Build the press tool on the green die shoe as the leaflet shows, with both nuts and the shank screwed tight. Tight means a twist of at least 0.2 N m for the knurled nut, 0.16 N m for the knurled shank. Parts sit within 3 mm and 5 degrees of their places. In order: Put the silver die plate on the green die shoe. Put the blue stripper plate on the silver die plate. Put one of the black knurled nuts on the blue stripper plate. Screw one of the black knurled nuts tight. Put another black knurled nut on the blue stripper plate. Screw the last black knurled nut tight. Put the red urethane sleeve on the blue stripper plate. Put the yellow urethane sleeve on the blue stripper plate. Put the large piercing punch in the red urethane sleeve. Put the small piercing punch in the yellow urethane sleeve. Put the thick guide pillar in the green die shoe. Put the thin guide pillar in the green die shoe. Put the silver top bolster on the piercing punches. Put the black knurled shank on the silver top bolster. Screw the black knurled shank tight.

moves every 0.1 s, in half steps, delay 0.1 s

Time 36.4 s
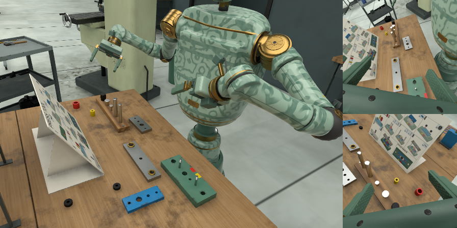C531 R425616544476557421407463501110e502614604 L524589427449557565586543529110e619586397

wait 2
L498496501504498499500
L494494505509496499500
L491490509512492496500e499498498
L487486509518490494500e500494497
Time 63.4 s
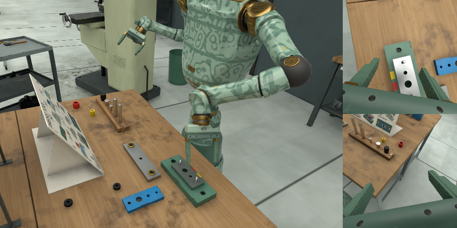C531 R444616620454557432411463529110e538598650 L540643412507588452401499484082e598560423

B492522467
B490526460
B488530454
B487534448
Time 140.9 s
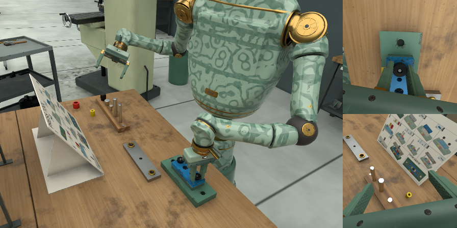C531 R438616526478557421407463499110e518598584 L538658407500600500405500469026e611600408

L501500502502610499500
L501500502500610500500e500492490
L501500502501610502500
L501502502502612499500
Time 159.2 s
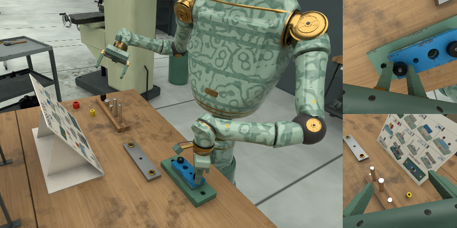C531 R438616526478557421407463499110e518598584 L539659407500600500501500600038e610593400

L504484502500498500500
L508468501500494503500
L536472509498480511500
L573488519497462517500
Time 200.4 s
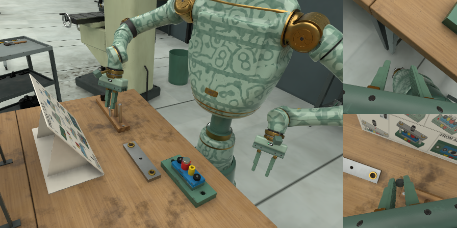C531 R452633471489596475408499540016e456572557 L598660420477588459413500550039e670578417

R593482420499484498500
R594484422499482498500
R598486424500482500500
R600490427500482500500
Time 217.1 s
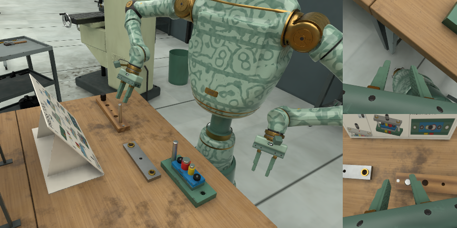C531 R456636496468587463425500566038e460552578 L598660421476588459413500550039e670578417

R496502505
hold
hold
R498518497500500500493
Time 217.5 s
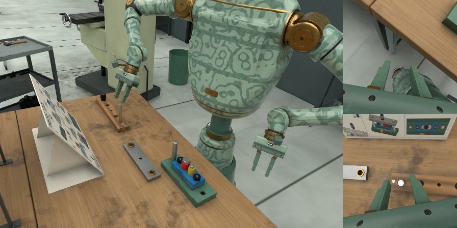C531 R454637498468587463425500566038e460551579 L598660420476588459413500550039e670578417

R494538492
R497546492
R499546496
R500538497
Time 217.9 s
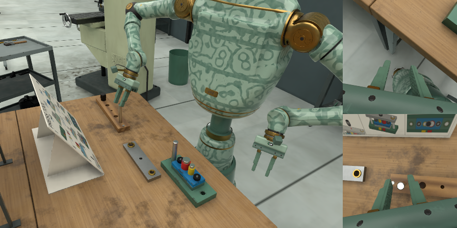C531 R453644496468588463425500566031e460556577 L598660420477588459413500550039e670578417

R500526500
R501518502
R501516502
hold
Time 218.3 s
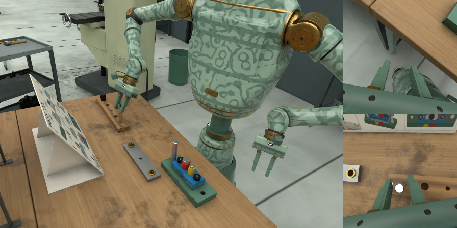C531 R453650496468588463425500566031e461561576 L598660420476588459413500550039e670578417

R500502500
hold
R500500500501500502477
hold
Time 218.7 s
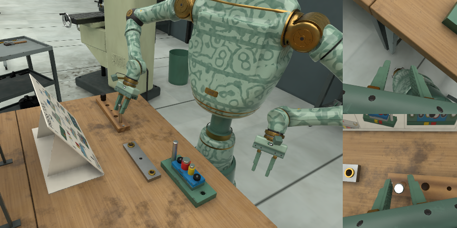C531 R453652496468588464425500566031e461562575 L598660420477588459413500550039e670578417

hold
hold
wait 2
R500478500
R503458498
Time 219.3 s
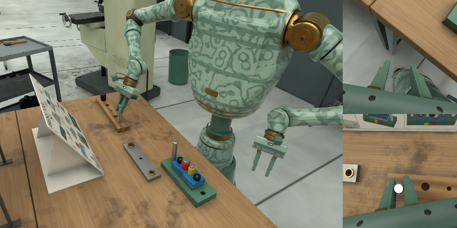C531 R454652496468587464425500566015e461562575 L598660420477588459413500550039e670578417

R513456483
R526462464500498500500
R543468434
R558474410498498501500
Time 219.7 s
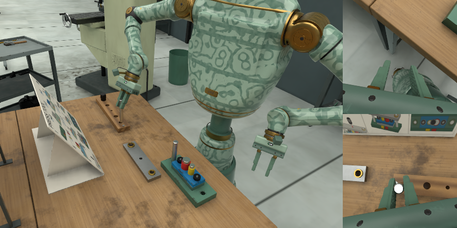C531 R456643493468588464424499565015e460561575 L598660421477588459413500550039e670578417

R566478397497496502500
R569480395495496504500
R571486397494494505500
R572490398494492505500
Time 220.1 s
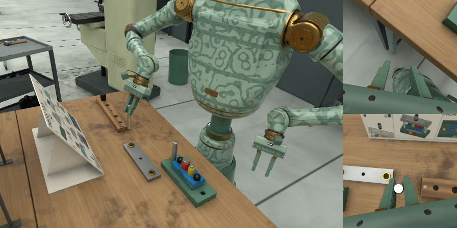C531 R470638472468587462423499564015e462580559 L598660420477588459413500550039e670578417

R576494397494492505500
R579498401492490503500
R581502404492486503500
R582504406494482505500
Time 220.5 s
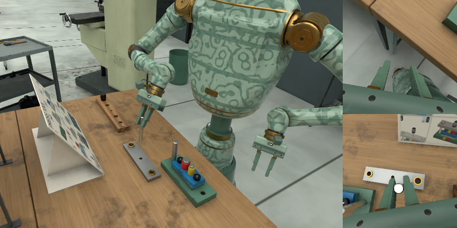C531 R486637449467584456419499559015e470596537 L598660420477588459413500550039e670578417

R582506406495480504500
R584506404496480501500
R583504403497480500500
R580504402497478500500
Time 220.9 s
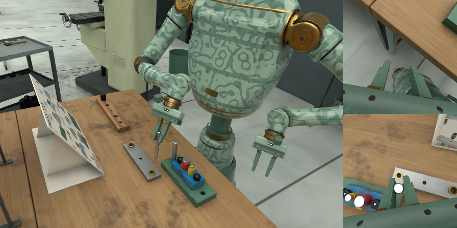C531 R504639428472581449412499547015e481601517 L598660420477588459413500550039e670578417

R577502402497478500500
R575500403499480498500
R579500408502480499500
R586502420503480498500
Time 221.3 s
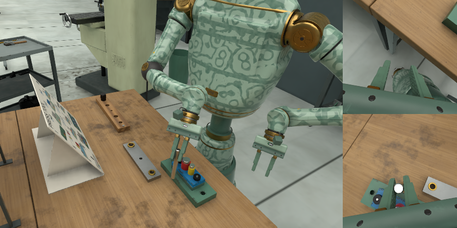C531 R521640406480581445406499533015e491599496 L598660420477588459413500550039e670578417

R588508451509482496500
R582516487514484495500
R560516511514488495500
R535512521510492497500
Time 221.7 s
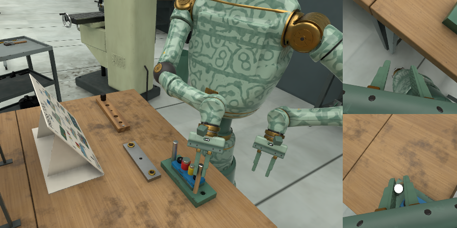C531 R540642394489585448402499520015e504594482 L599660420477588459413500550039e670578417

R516506515
hold
hold
hold
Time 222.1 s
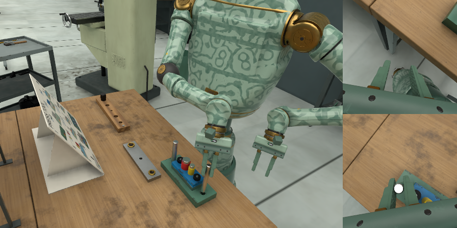C531 R545643397492587452401500517015e507594482 L598660420477588459413500550039e670578417

R500502500
R501506502
R502508503
R502508503
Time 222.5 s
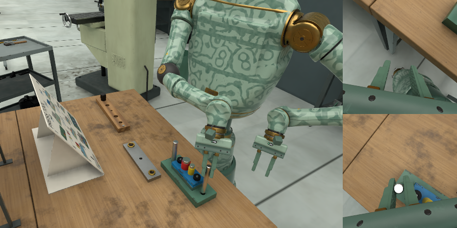C531 R546644397492587452401500517015e507594482 L598660420477588459413500550039e670578417

R501508502
R501508502
R501508502
R501508502
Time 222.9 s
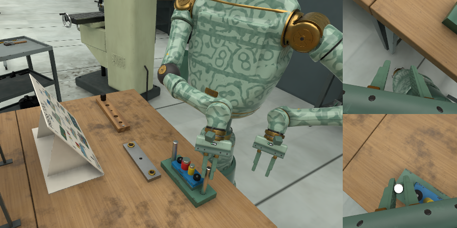C531 R546647397492587452401500517015e508595482 L598660420477588459413500550039e670578417

R500510500
R498510501
R498508501
R500508500
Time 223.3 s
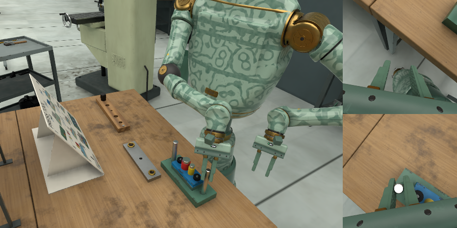C531 R546649397492587452401500517015e508595482 L598660420476588459413500550039e670578417

R500508500
R498508501
R498508501
R500506500
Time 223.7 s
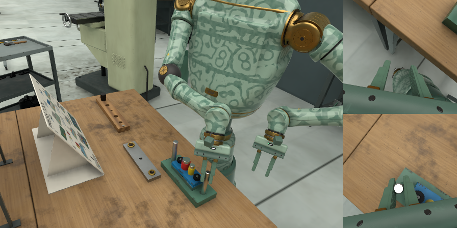C531 R546651397492587452401500517015e508595482 L599660420476588459413500550039e670578417

R500502500
hold
hold
R498502501500500500513
hold
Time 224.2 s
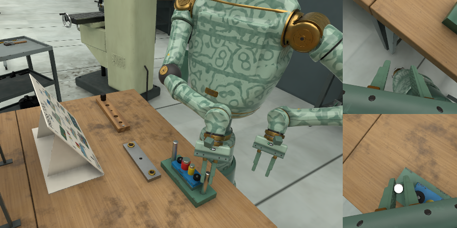C531 R546652397492587452401500517015e509595482 L598660420476588459413500550039e670578417

hold
hold
R501490502
R503472500
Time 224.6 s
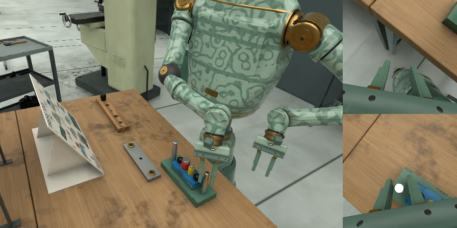C531 R546652397492587452401500517028e509595482 L598660420476588459413500550039e670578417

R500456500
R498448501500502500500
R489452515500506500500
R466460542500514500500
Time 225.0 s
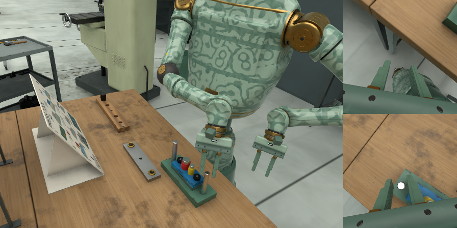C531 R546642398492587452402500518028e507594482 L598660420476588459413500550039e670578417

R445470570500520500500
R432476587503526500500e462540570
R427480593503528500500e468540578
R427484593501528502500e471534583
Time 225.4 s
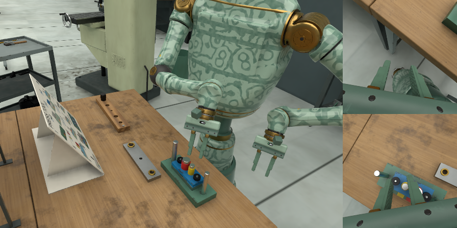C531 R533636413484588454406500533028e499600493 L598660421476588459413500550039e670578417

R426486596501530502500
R423490598501530502500
R423494598502528499500
R423498598502528499500
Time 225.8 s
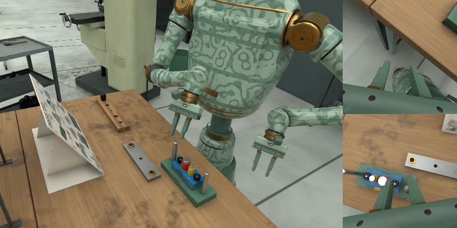C531 R517633434475588458415500552028e493607512 L599660420476588459413500550039e670578417

R425504597501530502500
R425508597501530502500
R425512597503530500500
R424520600503530500500
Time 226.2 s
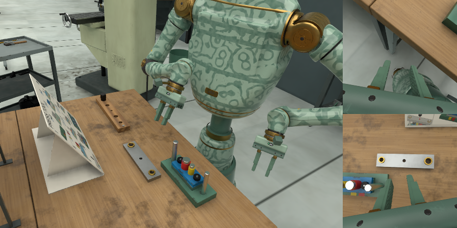C531 R500633455467588465427501569028e486607533 L598660420476588459413500550039e670578417

R425528597503528500500
R428536595502528499500
R432546589500528500500
R437558583500528500500
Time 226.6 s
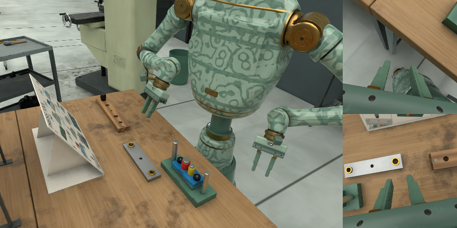C531 R485640476461588473444501583028e477598554 L598660420476588459413500550039e670578417

R446568572501528502500
R458570555503524500500
R473564537502518499500
R485548523500512500500
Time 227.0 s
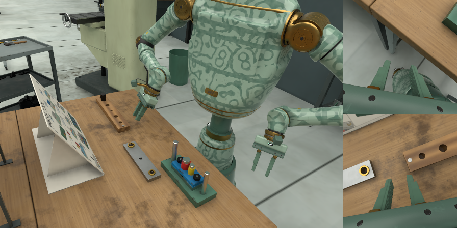C531 R474655490457588482461500592028e475590566 L598660421476588459413500550039e670578417

R494530512500508500500
R498512504
hold
hold
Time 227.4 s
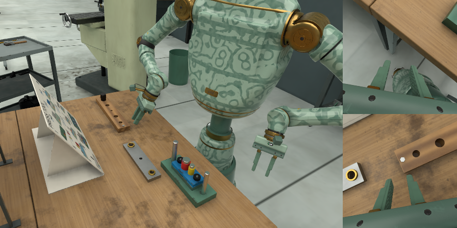C531 R472660492456588484465500594028e476591567 L598660420476588459413500550039e670578417

hold
R500498483500486500500
R500498463500472500540
R498498442500458500540
R497496425500446500540
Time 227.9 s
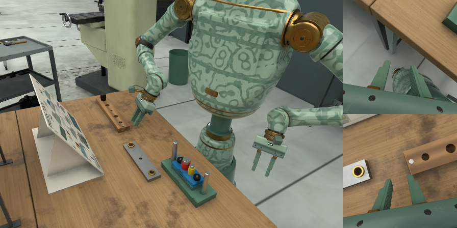C531 R472660487459588478452500588046e474590565 L598660421476588459413500550039e670578417

R498494420500440500520
R500496418500436500500
R500496418498436501500
R500496418497436500500
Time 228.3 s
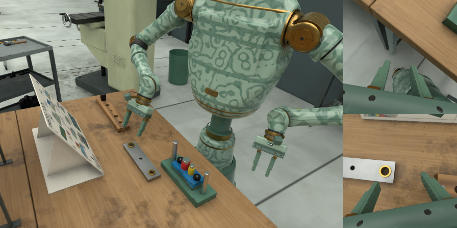C531 R472660469472588462418499558081e468589557 L598660420477588459413500550039e670578417

R500496418499436498500
R501496423499438498500
R501496430499444498500
R500496443500454500500
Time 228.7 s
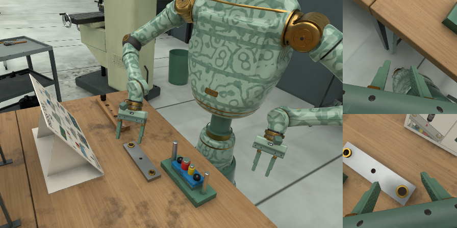C531 R472659452493588452401500514081e462585545 L598660420477588459413500550039e670578417

R502498459500466500500
R502498472499478498500
R501498487499490498500
R500498497
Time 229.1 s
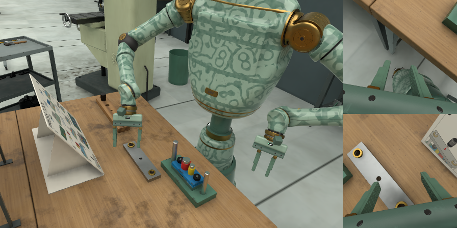C531 R472659443504587452400500492081e459582536 L598660420477588459413500550039e670578417

hold
R500500500500500500500
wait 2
B498496506
B494490516
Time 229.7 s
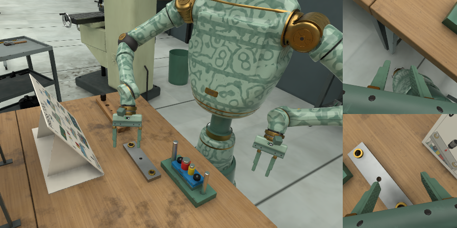C531 R472659443504587452400500491081e459582535 L599660421477588459413500550039e670578417

R498498504 B490484526
R499498506 B487478536
B484472545
B482467553
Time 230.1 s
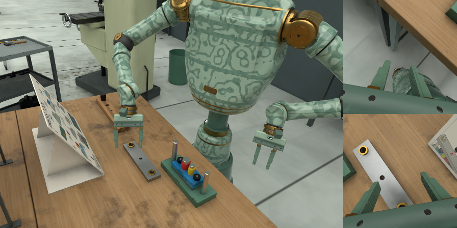C531 R475659443509587452402500482081e454582534 L603660432480588457409500542039e674578432

B480464557
B479462560
B479462561
B480464559
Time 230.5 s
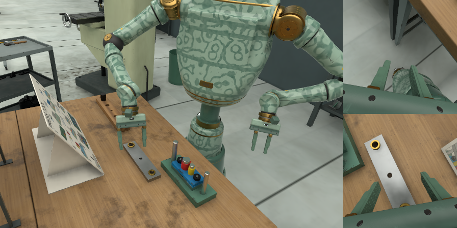C531 R480659443517587454406500465081e443582529 L607660455488588454403500525039e677578466

B481466555
B482469550
B485474542
B488479533
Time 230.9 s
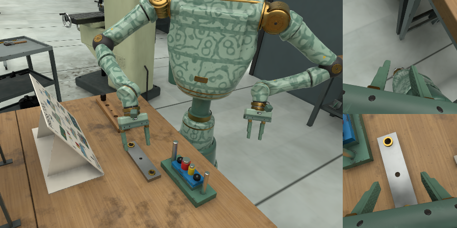C531 R484659444524587458413500450081e434582523 L608660476496588453400500509039e675578500

B492486522
B496493511
hold
hold
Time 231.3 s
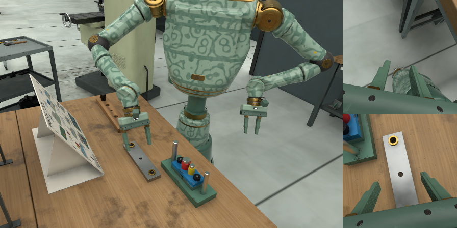C531 R485659444526587459416500446081e430582519 L607660484499588453400500504039e672578514

hold
hold
hold
hold
